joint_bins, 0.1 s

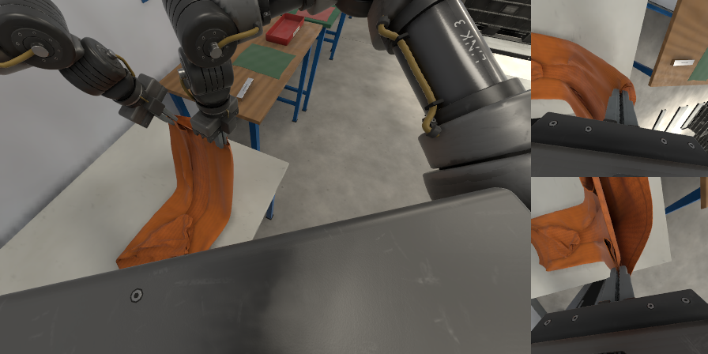R joints 110 -1 -102 102 -70 13 -33, 452 38 327, 5 9 -99, 74 -67 -2, 3. L joints 101 36 -95 108 -69 -2 31, 566 172 326, 27 -26 -93, 70 -61 38, 3. Torso joints 852. Base. Head -12 62. Camera 113 -13 728, 46 -10 -88, -21 -98 0

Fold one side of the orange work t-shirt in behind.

126 127 130 129 130 128 132 0 130 134 124 136 131 126 130 6 129 128 128 128 128 128
